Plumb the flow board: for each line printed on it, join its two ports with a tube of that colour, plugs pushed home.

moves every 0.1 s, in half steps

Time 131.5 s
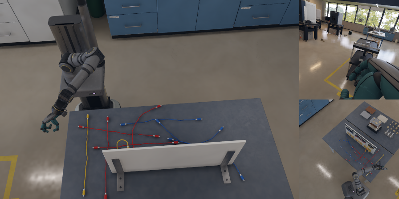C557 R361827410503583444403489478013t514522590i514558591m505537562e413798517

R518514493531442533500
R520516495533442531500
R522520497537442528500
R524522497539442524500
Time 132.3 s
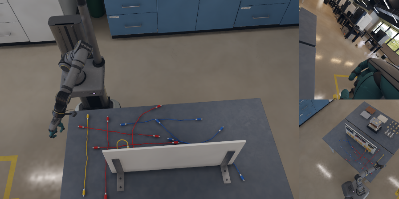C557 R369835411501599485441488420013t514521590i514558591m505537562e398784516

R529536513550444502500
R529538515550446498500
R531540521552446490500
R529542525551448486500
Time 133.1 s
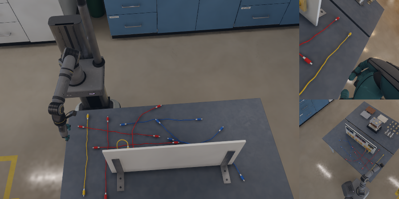C557 R378849420504592540497540408013t514521590i514558591m505537562e384783502

R520550547538450458500
R518550551534450455500e472524457
R516550555530450453500
R516550555526448451500
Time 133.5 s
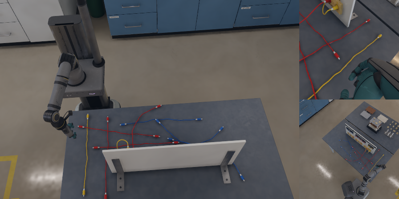C557 R382857429510580559532554422013t514521590i514558591m505537562e379786495

R514550557522448451500
R510550558518448449500
R509550560514448447500
R507550560510446448500
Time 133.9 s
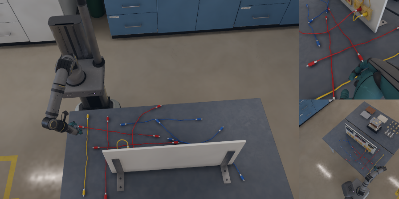C557 R384864438511570571566548442013t514521590i514558591m505537562e375791489

R505548562506446448500
R505546562502444450500
R501546562498444450500
R501546560494444452500
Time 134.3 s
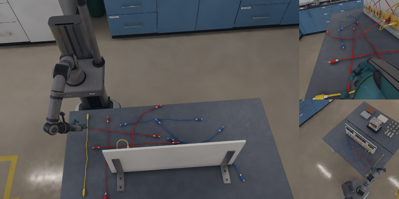C557 R385872448508565575591527467013t514521590i514558591m505537562e371795484

R498548558492444454500
R496548558490446458500e499530480
R494548556493454468500
R492546554495464482500
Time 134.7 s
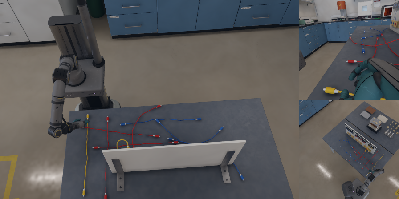C557 R385880457501568574600503495013t514521590i514558591m505537562e370800481

R494534540
R495520522500488498500
hold
hold
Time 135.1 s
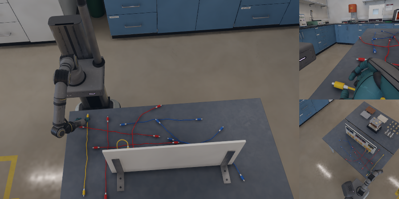C557 R384884462497568573600500505013t514521590i514558591m505537562e371801480

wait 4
R500498500
hold
hold
R508506512
R517514523500498500500
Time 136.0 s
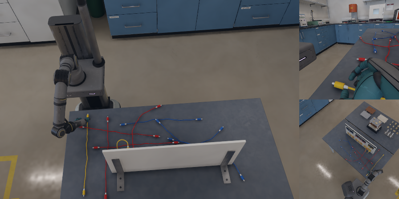C557 R384884463496568573600500505013t514521590i514558591m505537562e371801481

R523520535500496500500
R526524537500494500500
R519530527
R511534516
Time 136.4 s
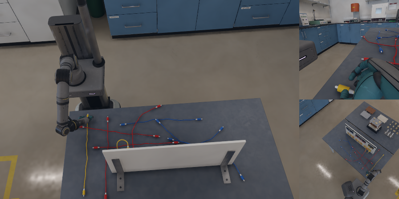C557 R388888468494568573600500507013t514521590i514558591m505537562e373801481

R502532506
R500526502
hold
R500508500
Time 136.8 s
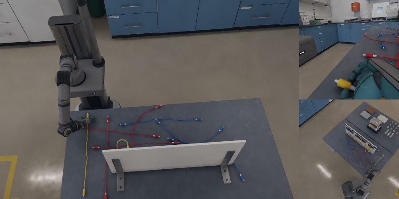C557 R388893469494568573600500508013t514521590i514558591m505537562e374803480

hold
Rt500502500i500498500
Rt500504500i500495500
hold
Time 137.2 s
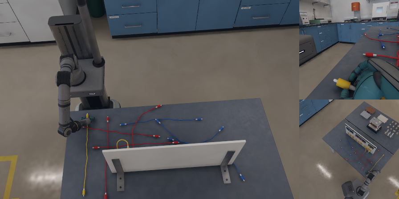C557 R388893469494568573600500508011t514523590i514556591m506537562e374803480

R498500500t501503500i501495500
Rt500498500i500495500
Ri501495500
Ri501495500
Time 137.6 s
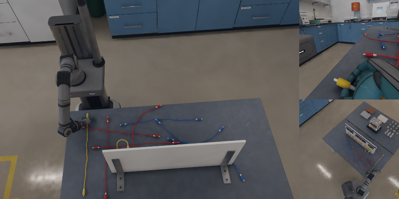C557 R388893469494568573600500508007t514523590i515550592m506537562e374803480

Ri501495500
Ri500499500
Rt501506498i501495497m500500499
Rt502513496i502490494m500500497
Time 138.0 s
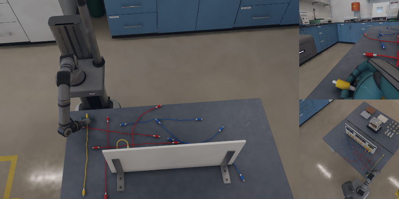C557 R388893469494568573600500508006t514523590i516547591m506537562e374803480

Rt502516493i503487491
R498498500t502516493i503487492m500500497
R498486500m500500497
R496476500i503486491
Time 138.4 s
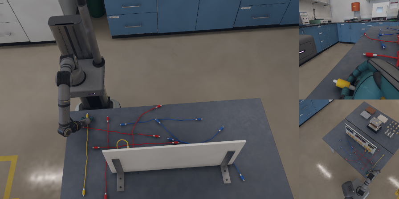C557 R388893469494568573600500508003t515526590i516546591m506537559e373803480

R480470499i503485491m500500497
R462472498
R442472496t501516492i503485490m500500498e482488503
R430470495m500500498e478488503
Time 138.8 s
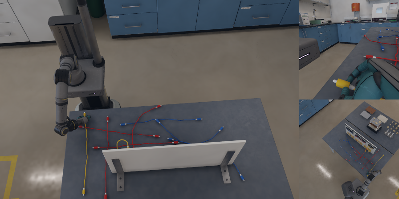C557 R384888468494568573600500508003t515526590i516546592m506537556e372800481

R424464495e476488503
R422462495t502516492m500500498e472488505
R424460495e472488505
R432462495e476488505
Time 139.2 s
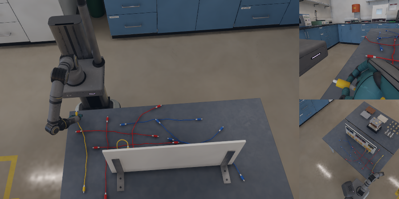C557 R372883468494568573600500508003t514526590i516546592m506537554e367798482

R452472498
hold
hold
hold
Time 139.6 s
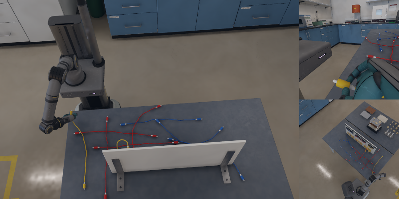C557 R366879467494568573600500508003t514526590i516546592m506537553e365797482

hold
hold
hold
hold
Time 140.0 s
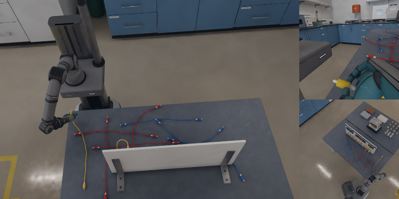C557 R366879467494568573600500508003t514526590i516546592m506537553e365797482

R478486491498510504500
R455470484494520508500
R429448475489532516500
R413432470485540523500
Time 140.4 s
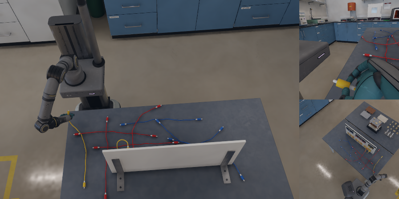C557 R361876465497570572600504499003t514526590i516546592m506537553e363795484

R409412468483546527500
R411398470481548527500
R427382471479548525500
R447372472479548521500
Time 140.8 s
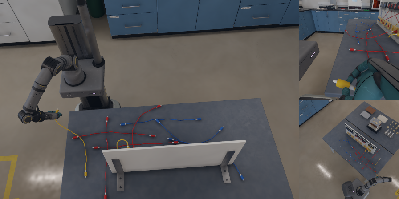C557 R347861460504577564595517473003t514526590i516546592m506537553e358786492

R473364473481546517500e503444574
R495362474481544513500
R515362475482540509500
R529362477484538505500
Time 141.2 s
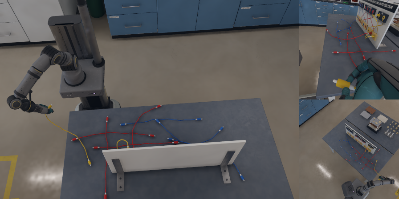C557 R345840455512584553584520449003t514526590i516546592m506537553e359777504

R541366478486536501500
R547368478486536497500
R551370478488536495500
R553370476488536491500
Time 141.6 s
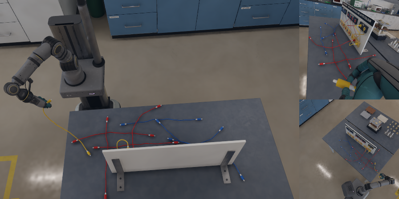C557 R352819451521588543572516432003t514526590i516546592m506537553e360772515

R555370476490536488500
R555372476491536486500
R555372476493538484500
R555372476495538482500
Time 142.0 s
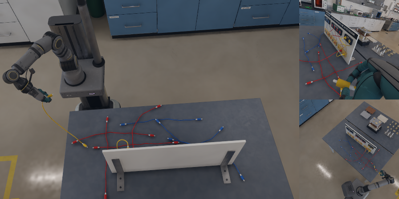C557 R361799447534588533558508419003t514526590i516546592m506537553e359770522

R555372476497538480500
R555374476497538480500
R555376476499538480500
R553382476501536482500
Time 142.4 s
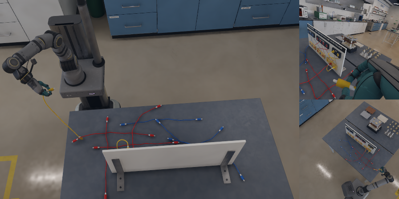C557 R370779443548585523540502408003t514526590i516546592m506537553e360770523

R547396478501528486500
R537416480500518492500
R525444487
hold
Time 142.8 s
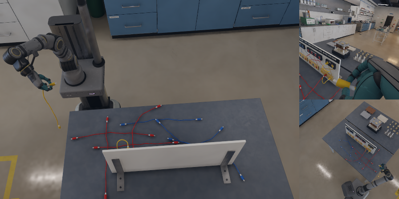C557 R377764440555582516528500404003t514526590i516546592m506537553e361771518

hold
hold
hold
hold
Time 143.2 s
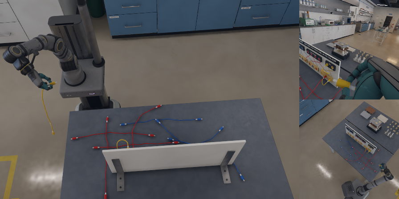C557 R378762440556581516528500404003t514526590i516546592m506537553e361771518

hold
hold
hold
hold
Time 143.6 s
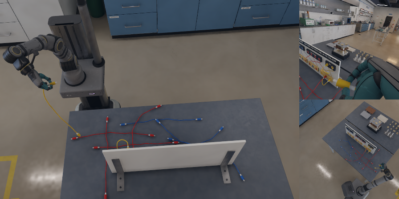C557 R378763440556581516528500404003t514526590i516546592m506537553e361771518

hold
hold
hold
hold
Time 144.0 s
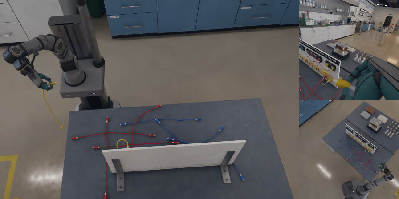C557 R378763440556581516528500404003t514526590i516546592m506537553e361771518

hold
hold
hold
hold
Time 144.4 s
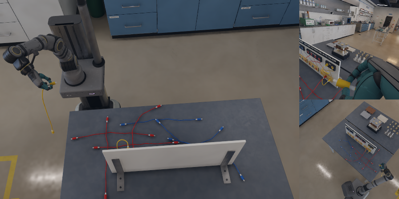C557 R378763440556581516528500404003t514526590i516546592m506537553e361771518

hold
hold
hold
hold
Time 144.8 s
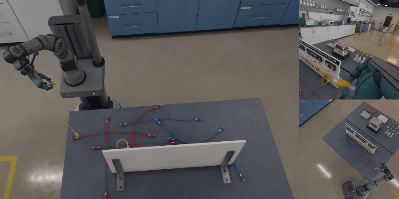C557 R378763440556581516528500404003t514526590i516546592m506537553e361771518

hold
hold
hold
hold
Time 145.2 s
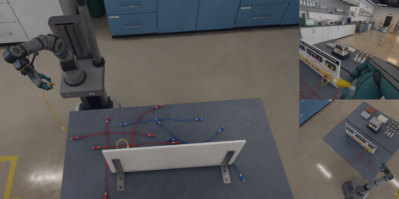C557 R378763440556581516528500404003t514526590i516546592m506537553e361771518

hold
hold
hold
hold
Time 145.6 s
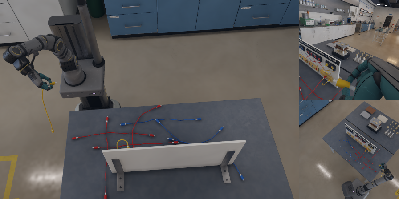C557 R378763440556581516528500404003t514526590i516546592m506537553e361771518

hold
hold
Rt504516491i503485490m500501499
hold
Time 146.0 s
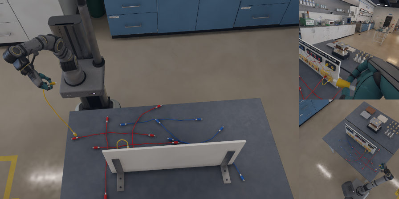C557 R378763440556581516528500404003t514526590i516546592m506538553e361771518

hold
hold
hold
Rt500515493
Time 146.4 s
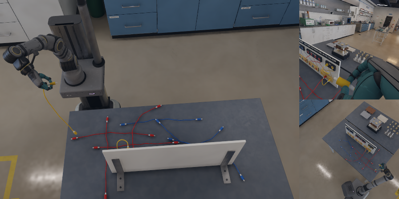C557 R378763440556581516528500404003t517526590i516546592m506538552e361771518

hold
hold
hold
hold
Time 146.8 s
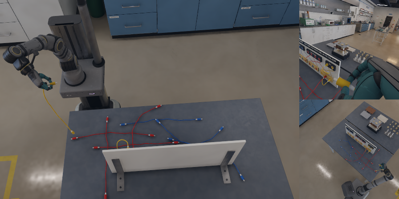C557 R378763440556581516528500404003t516526590i515546592m506538552e361771518

hold
hold
hold
hold
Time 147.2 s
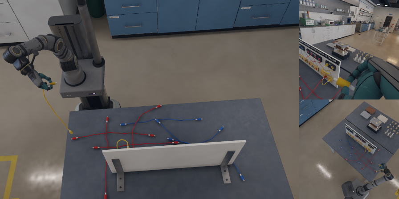C557 R378763440556581516528500404003t516526590i515546592m506538552e361771518

hold
hold
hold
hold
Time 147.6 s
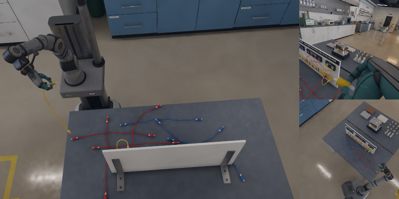C557 R378763440556581516528500404003t516526590i515546592m506538552e361771518

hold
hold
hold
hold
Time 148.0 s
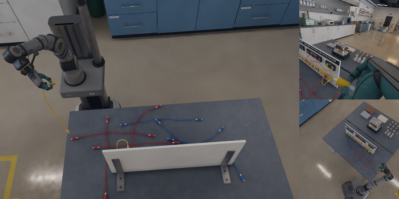C557 R378763440556581516528500404003t516526590i515546592m506538552e361771518

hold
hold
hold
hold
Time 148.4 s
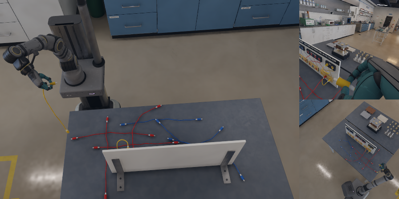C557 R378763440556581516528500404003t516526590i515546592m506538552e361771518

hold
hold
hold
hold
